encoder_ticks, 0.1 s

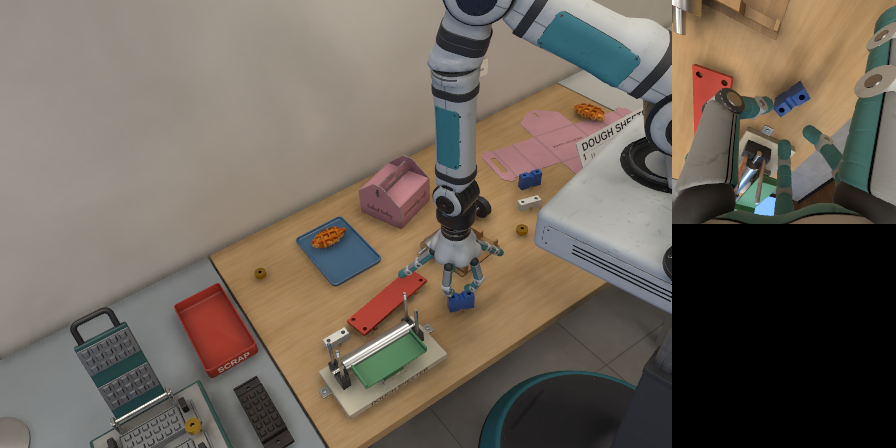R joints -27 53 128 23 -1 -141, 361 151 859, 0 -1 -100, -82 58 0, 51, tips 0 -34 146, 113 -37 129, 19 27 147, -19 27 146, -111 -36 131. Torso joints 866. Base. Camera -137 824 1846, 58 -44 -69, -69 -71 -13
1745,2645,3509,2304,2041,448,51,0,-34,146,113,-37,129,19,27,147,-19,27,146,-111,-36,131,866,0,0,2048

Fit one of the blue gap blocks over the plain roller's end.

1758,2662,3530,2044,2001,694,51,0,-34,146,113,-37,129,19,26,146,-19,27,147,-113,-36,129,866,0,0,2048
